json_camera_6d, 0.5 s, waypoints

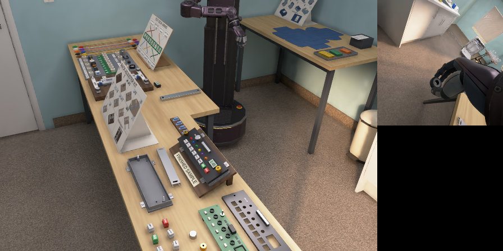R 320 -498 2063, 0 84 55, 57 45 -69, 21, tips 13 21 104, 21 56 106, 5 54 105, -8 34 49, -17 32 46. Base. Camera 1707, 0 -83 -55
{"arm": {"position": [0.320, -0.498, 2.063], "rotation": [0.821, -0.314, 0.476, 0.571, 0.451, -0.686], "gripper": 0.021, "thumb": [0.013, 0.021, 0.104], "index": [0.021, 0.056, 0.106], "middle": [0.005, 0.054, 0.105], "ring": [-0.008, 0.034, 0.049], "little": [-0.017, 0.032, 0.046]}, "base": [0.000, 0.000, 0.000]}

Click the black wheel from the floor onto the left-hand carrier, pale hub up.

{"arm": {"position": [0.319, -0.497, 2.062], "rotation": [0.821, -0.317, 0.475, 0.571, 0.452, -0.685], "gripper": 0.007, "thumb": [0.015, 0.045, 0.096], "index": [0.019, 0.044, 0.102], "middle": [0.004, 0.043, 0.100], "ring": [-0.008, 0.035, 0.048], "little": [-0.017, 0.032, 0.046]}, "base": [0.119, -0.023, -0.155]}
